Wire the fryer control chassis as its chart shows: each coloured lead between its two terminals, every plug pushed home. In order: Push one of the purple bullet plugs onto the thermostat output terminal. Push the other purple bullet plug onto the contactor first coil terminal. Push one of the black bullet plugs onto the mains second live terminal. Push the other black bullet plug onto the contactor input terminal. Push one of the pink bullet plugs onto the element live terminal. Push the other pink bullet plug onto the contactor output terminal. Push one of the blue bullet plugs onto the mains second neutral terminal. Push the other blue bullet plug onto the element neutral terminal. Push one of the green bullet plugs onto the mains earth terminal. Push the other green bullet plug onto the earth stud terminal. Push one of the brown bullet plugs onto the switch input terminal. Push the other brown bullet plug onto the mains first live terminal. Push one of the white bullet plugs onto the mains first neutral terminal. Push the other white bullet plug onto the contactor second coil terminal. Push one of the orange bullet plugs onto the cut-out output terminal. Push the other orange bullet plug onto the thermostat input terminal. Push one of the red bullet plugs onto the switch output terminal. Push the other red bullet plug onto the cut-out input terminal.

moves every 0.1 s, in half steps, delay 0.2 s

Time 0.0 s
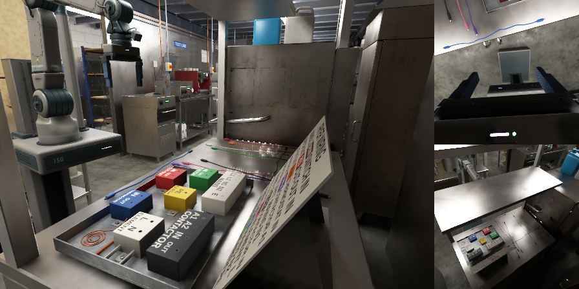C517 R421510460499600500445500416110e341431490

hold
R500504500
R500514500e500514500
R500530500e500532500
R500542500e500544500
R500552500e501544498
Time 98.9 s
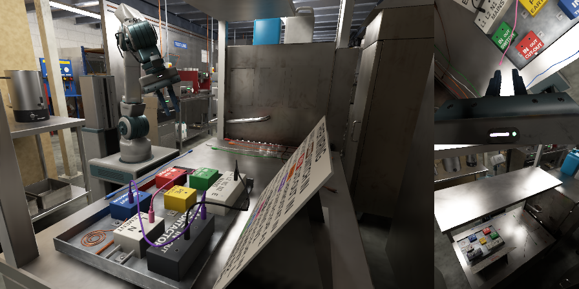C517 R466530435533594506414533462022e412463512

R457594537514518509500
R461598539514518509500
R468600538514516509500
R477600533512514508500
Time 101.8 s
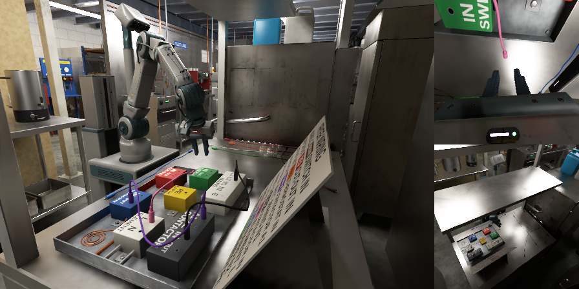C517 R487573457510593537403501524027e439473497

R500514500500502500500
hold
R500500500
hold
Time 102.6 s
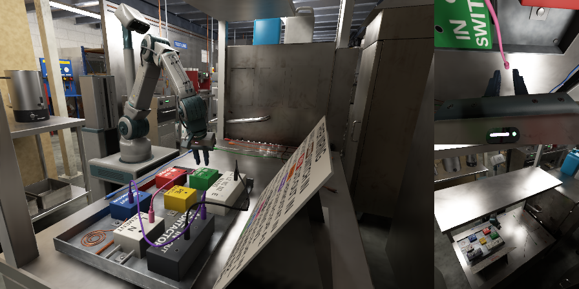C517 R488580457510592537404500526022e441475495

R503536508503500499500
R502530505
R501524503
R499514502
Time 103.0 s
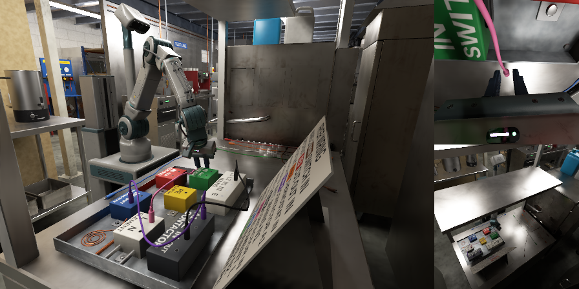C517 R488588459511591539403500526022e444477493

hold
R500506500500500500478
hold
hold
hold
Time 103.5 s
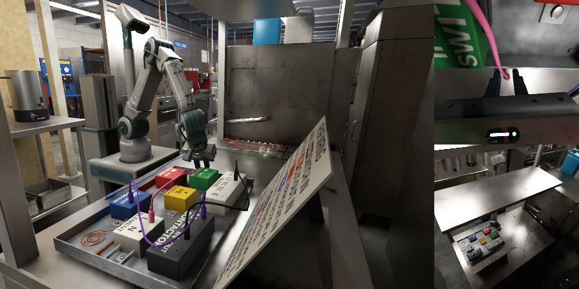C517 R488589459510591539404500526012e445478492

hold
hold
R502480501
R501452503497496496500
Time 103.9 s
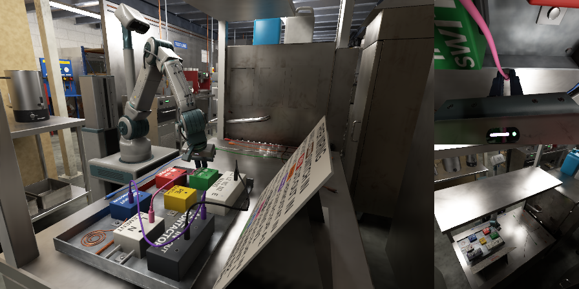C517 R488589459510591539404499526011e445478492

R498422508495492493500
R498404513491486487500
R497394505488482483500
R495392493486480482500
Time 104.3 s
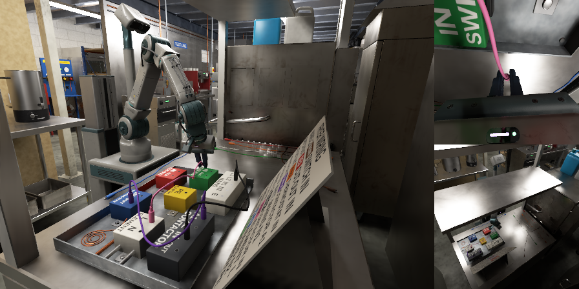C517 R488578460512592537403504522011e437472499

R494400471485478481500
R493412450481476480500
R492428429479474479500
R491444413478474481500
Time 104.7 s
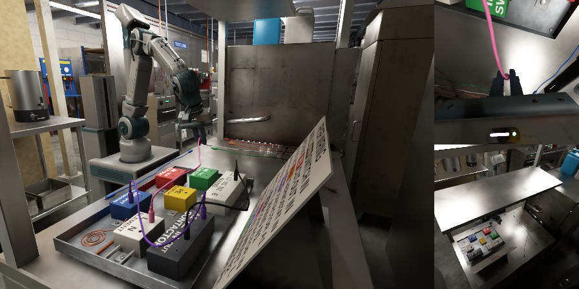C517 R487556457520594529402519506011e425467505

R493460401479476483500
R494470393479476483500
R492478389477476482500
R491482387477478484500
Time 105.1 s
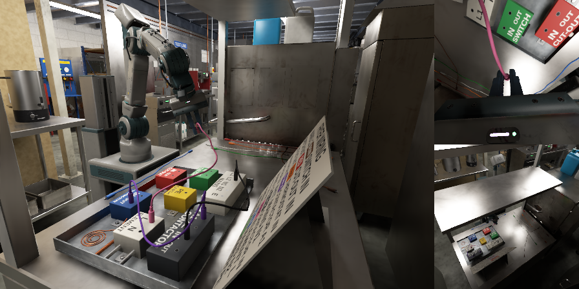C517 R485544435530594518408533481011e426468500

R490486388477480487500
R488486387477480487500
R483484389477480487500
R478478389477480489500
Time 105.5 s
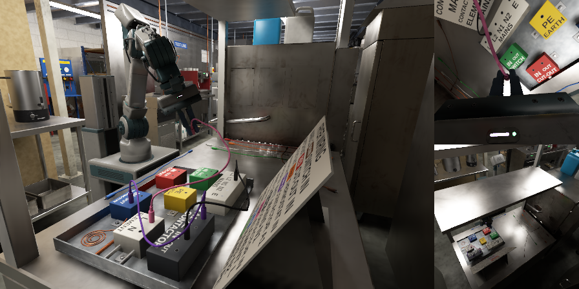C517 R483541414536593510415537463011e429473487

R476476393474478490500
R473474396474478490500
R469476394472478489500
R471480395470478488500
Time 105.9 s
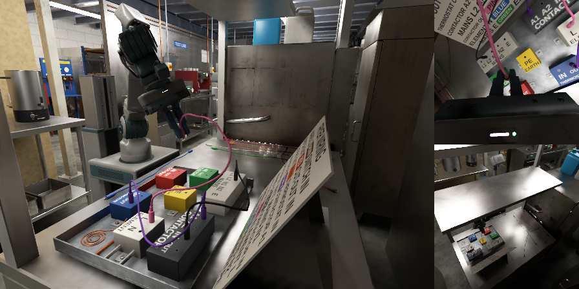C517 R478536391543590500426536444011e428481474

R477492396469478490500
R485506397469478491500
R498528399470478494500
R510544402470480492500
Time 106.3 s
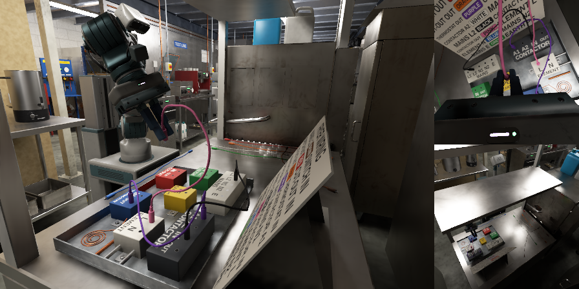C517 R472533368551586490439527425011e425492459

R523562411474484494500
R531572422476488495500
R540582435479490497500
R539582448481494498500
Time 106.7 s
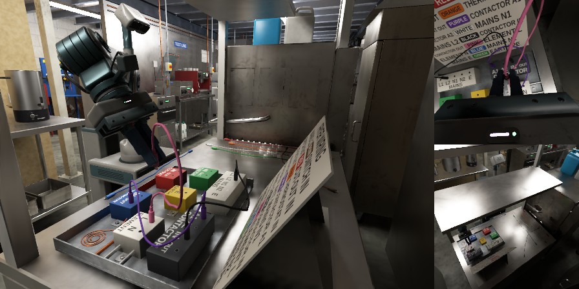C517 R475544349556581481451513414011e424511444

R534576461486496497500
R528564474489498499500
R519548485491496500500
R511534492494492499500
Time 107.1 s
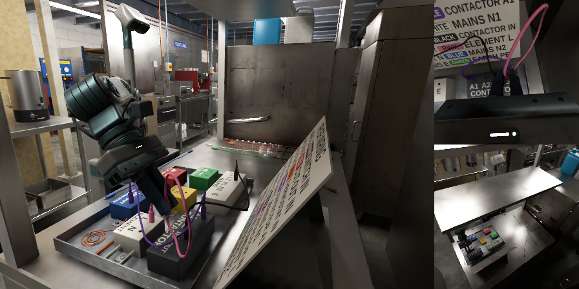C517 R482560338559577474456503410011e427524439

R505516498
R502506501
R501500503
hold
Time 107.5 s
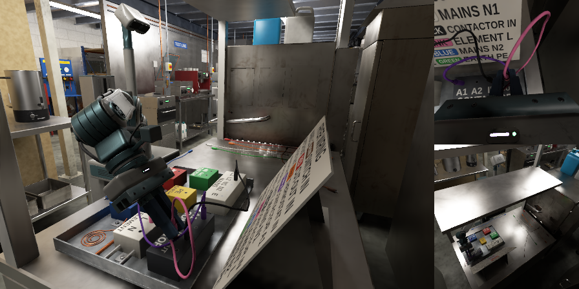C517 R484567337560576473459500409011e427526438

hold
hold
hold
hold
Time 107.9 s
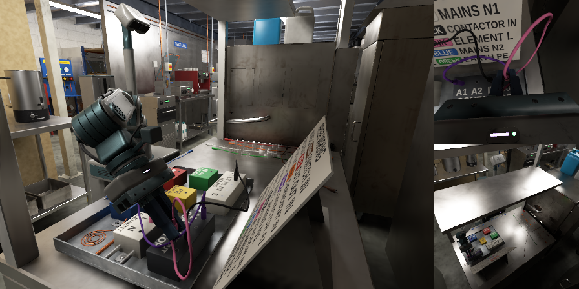C517 R484567337560576473459500409011e427526438

R500512500
R501522503
R501524503
R501516503
R500518500
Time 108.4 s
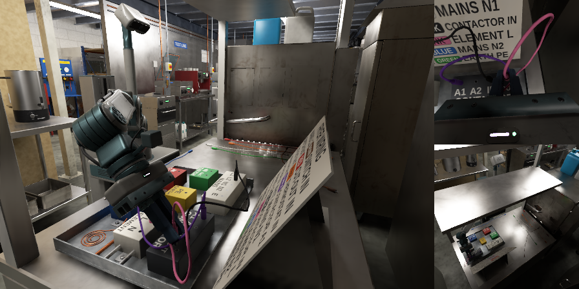C517 R484570337560576474459500409011e427525438

R500522500
R500522500
hold
hold
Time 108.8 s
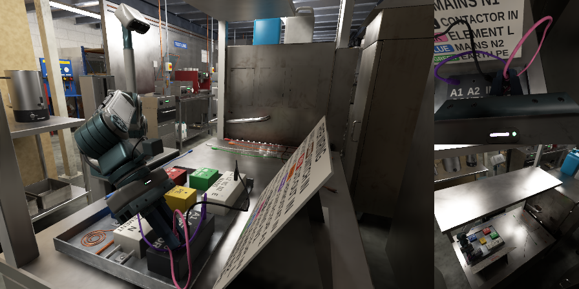C517 R484572337561575473459500409011e427525439

hold
R500526500
R500536500
R500538500
hold
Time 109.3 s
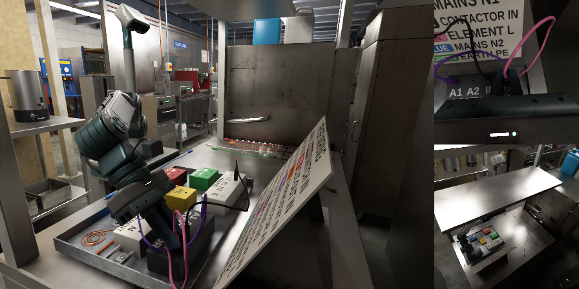C517 R484573337561574472459499409011e427524439

hold
hold
R498512499
R498498499
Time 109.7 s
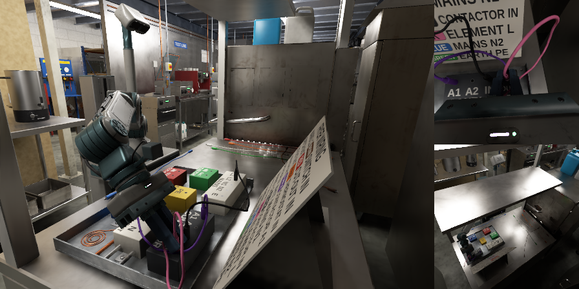C517 R484573337561574472459499409011e427524439

R499494502
R499494502
hold
hold
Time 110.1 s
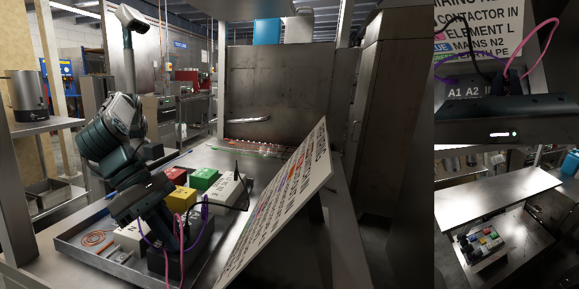C517 R484573337560576473459500409011e428525438

R500498500
R500500500500500500510
hold
R500502500
hold
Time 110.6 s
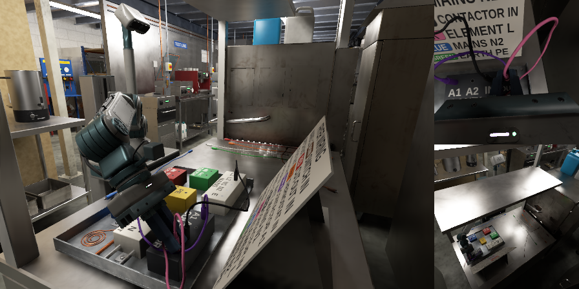C517 R484573337559576473459500409021e428526438

R499500502
R488486507
R474466512
R464438516496498503500e491442522
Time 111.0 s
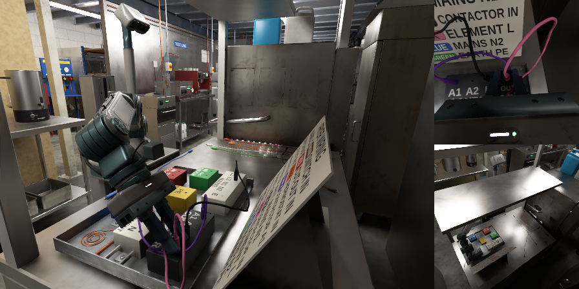C517 R483572338560576473459500409021e427524439

R458420517492494507500
R460408518487492514500
R461404521483488516500
R463414526479486521500
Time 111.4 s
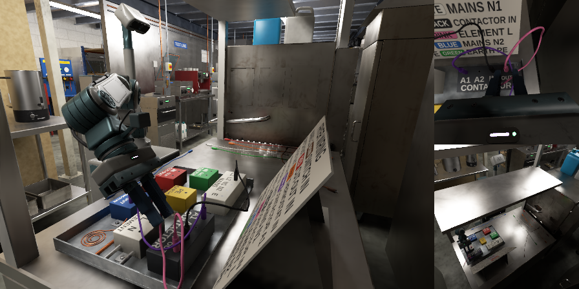C517 R474554341556577470464491407021e425510445

R459430534478484523500
R460450541477482524500
R461470543477482524500
R462488546478482527500
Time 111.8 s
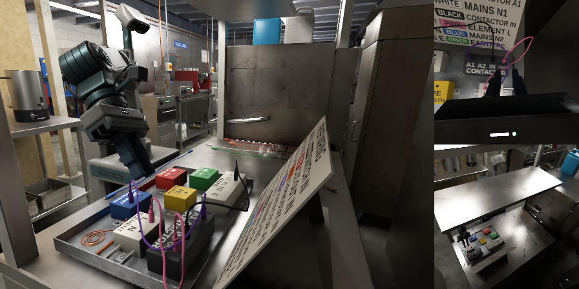C517 R466541349547580464479470407021e423495456

R462498551480482528507
R463506553480484528500
R461510557481484526500
R460514560482482527500
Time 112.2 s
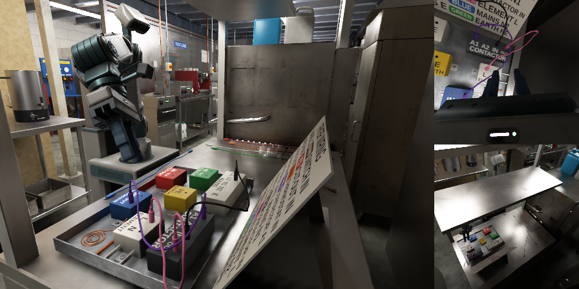C517 R459540358537582457495456411028e422481470

R458514560483482530500
R458514560485482531500
R459512562485482531500
R457512561488482530500
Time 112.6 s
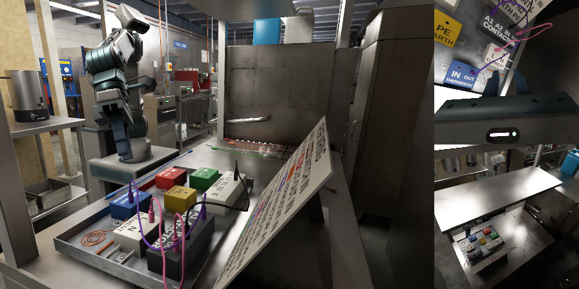C517 R449544373525583450520445419028e419472484

R458512560488482530500
R461514557489482532500
R462516555489482532500
R466522552491484531500
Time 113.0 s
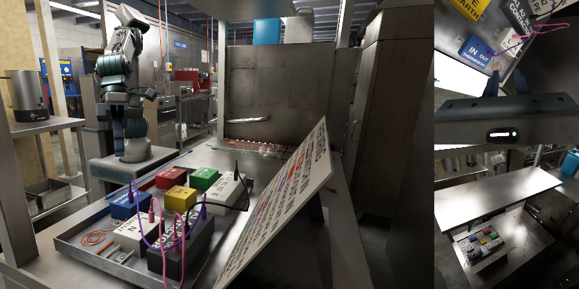C517 R441546385513582445544445429028e415467497

R466526548491484531500
R471532546491482531500
R474538545492482534500
R475544546494484535500
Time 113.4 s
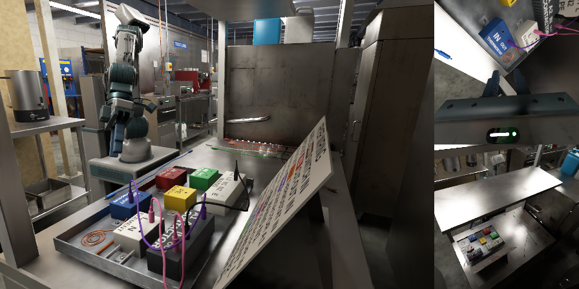C517 R434552396502580441564453439028e413464506

R478548545495484533500
R478552545497484534500
R478554545497484534500
R478556545499484535500
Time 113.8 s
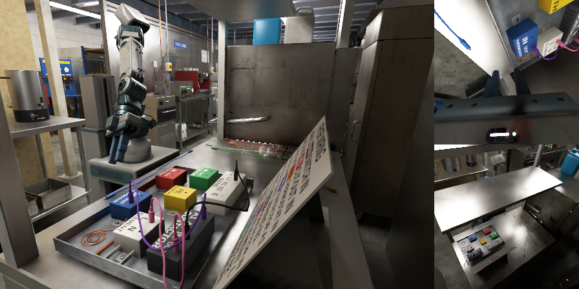C517 R430561404491578438579467448028e414464509

R476556544499484535500
R477554538499486535500
R478550532500486531500e543510490
R483540516500490522500
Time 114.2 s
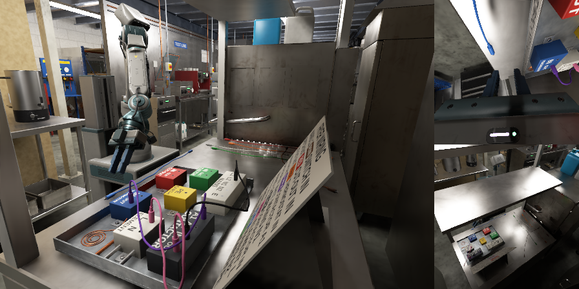C517 R425573414479573435590488458028e418464509

R488530503500494513500
R493518497501498507500
hold
hold
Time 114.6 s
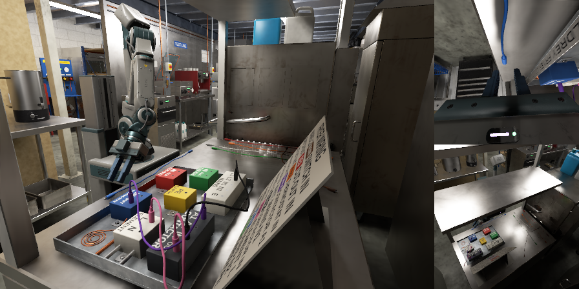C517 R422579415474571434593500463028e426467506

hold
R495514488499504502494
R488528479499506502500
R488534479500506500500
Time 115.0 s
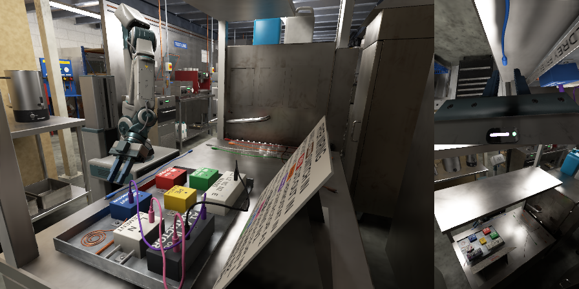C517 R421581414472570435592500461022e428467504

R490530484500504500500
R494526490
R499524493
R497514496
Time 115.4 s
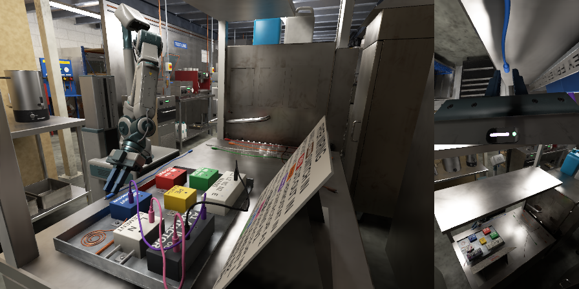C517 R420588411471571435591501459022e435472497

hold
R499502497
hold
hold
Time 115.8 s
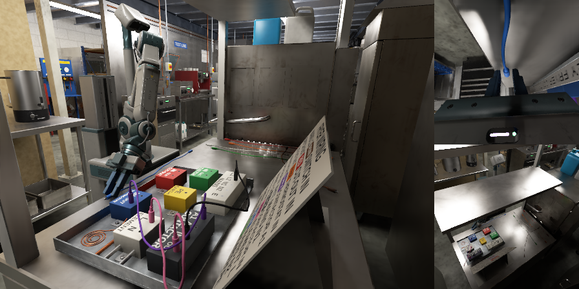C517 R420588411471570435591500459022e435472496

hold
hold
R500504500
R500506500500500500478
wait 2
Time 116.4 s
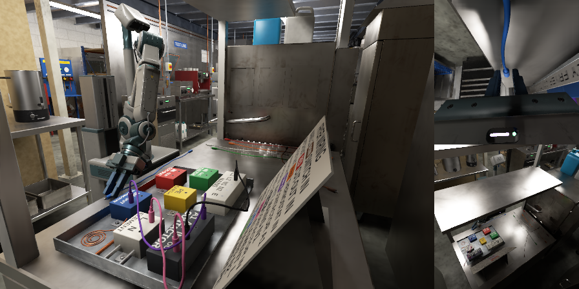C517 R420588411471570435591500459022e435472496

hold
hold
hold
hold
R502506496501500498500
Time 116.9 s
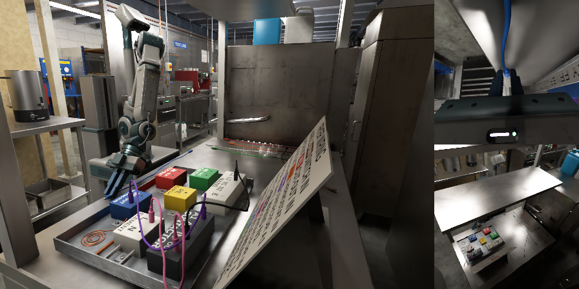C517 R419588411470570435591501459011e435472496

hold
hold
R500482500501500498500
R501454503501500494500
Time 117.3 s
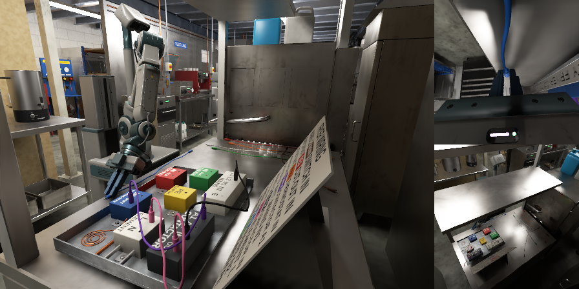C517 R419588411471571436591500459011e435472496

R502420505502504487500
R507406508503506479500
R522408506507506472500
R538422500509506467500
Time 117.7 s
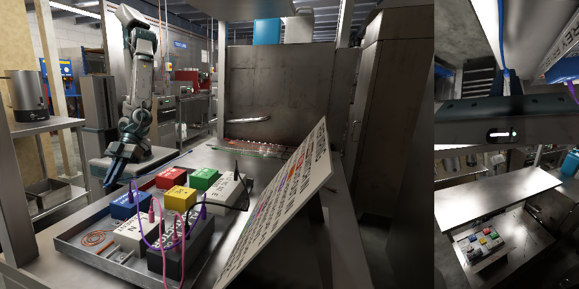C517 R421571412477574437589490456011e422465507

R555452496510508465500
R567482490511510463500
R573508487513512464500
R576524486513510464500
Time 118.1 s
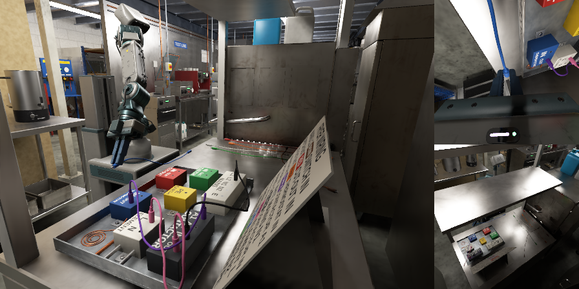C517 R433563411494583444581472449011e412463512

R578534487515510465500
R575534488517512466500
R567526490518512467500
R561514494518512467500
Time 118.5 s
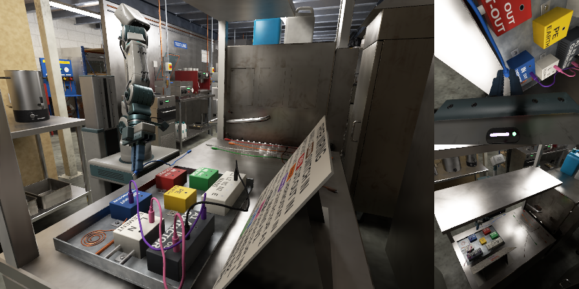C517 R449570408510588454568460438011e419466504

R554490499518512467500
R548464501520512468500
R541434502522512468500
R537414502524512469500
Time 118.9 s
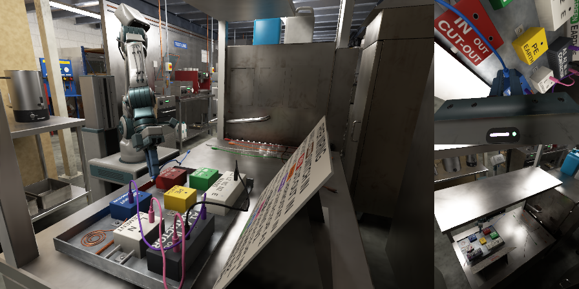C517 R460566407528589464551455427011e418467499

R538400500526512470500
R541396498527512473500
R547402494527512473500
R554414490527512476500
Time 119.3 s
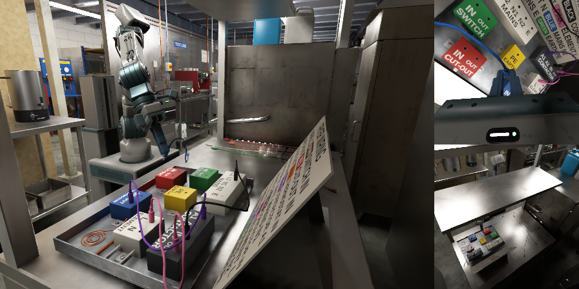C517 R468545407544587477535460415011e415466500

R566436483529510476500
R575462479529510476500
R584500474529510476500
R588530474529510476500
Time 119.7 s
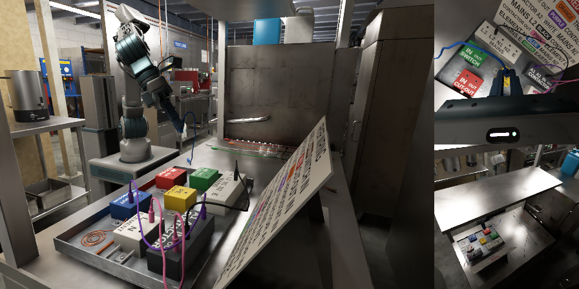C517 R483533403557582491522474406011e419469492

R585560472527508482500
R574578476523506485500
R562590481518506486500
R553592483514506489500
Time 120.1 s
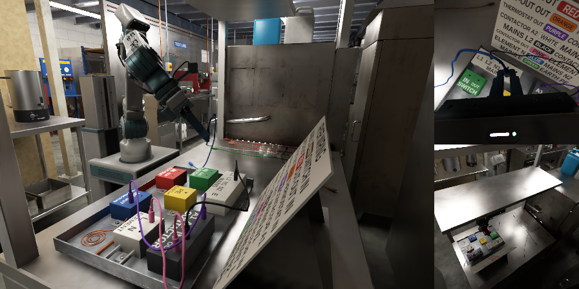C517 R498544398566575502515489402011e426478477

R539584488512504493500
R526572493511502496500
R513552495506502496500
R508534497504502495500
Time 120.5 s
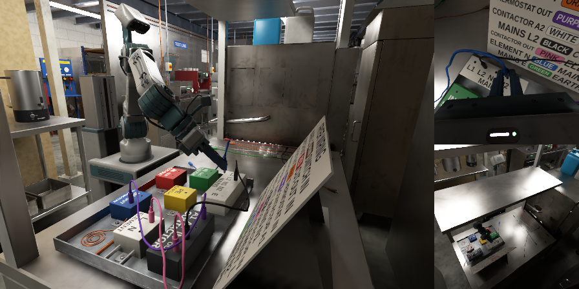C517 R507561396570571507512498401011e431487467

R503518499
hold
hold
hold
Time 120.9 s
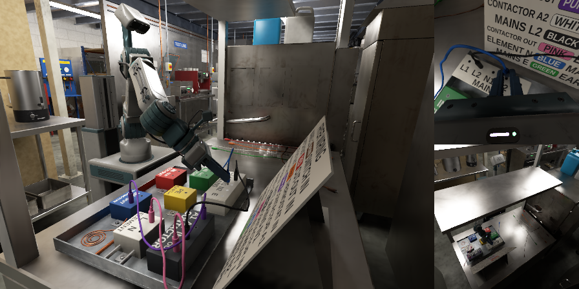C517 R508566395572569508511500401011e431489464

R500512504
R499522506
R500524504
R499520502
R500528500
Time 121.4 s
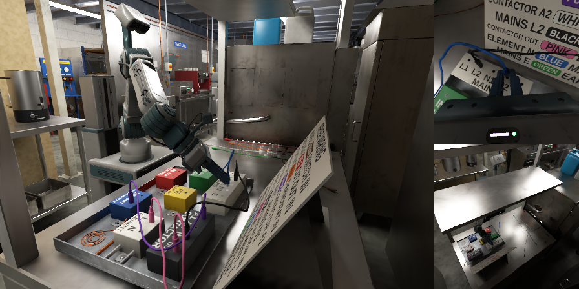C517 R508570396572569508511500401011e432490464

R500538500
R500536500
hold
hold
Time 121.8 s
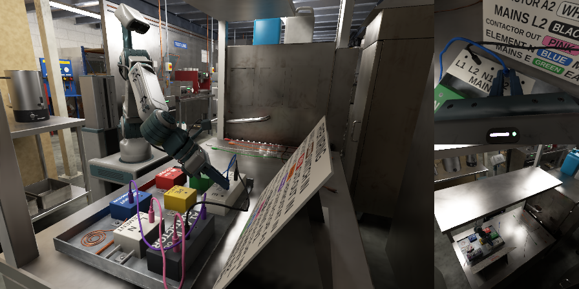C517 R508573396573568507511499401011e431491462

hold
R499508502
R499498502
R499494502
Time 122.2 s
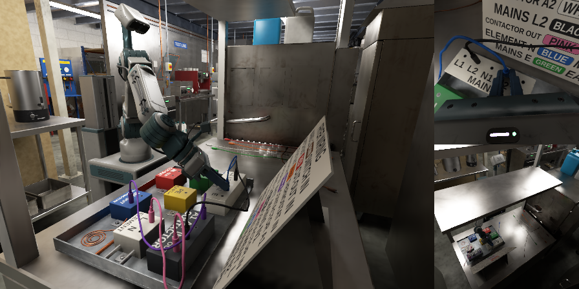C517 R508573396573568507510499401011e431491462

hold
hold
R499498502
R500500500500500500510
R500502500500500500509
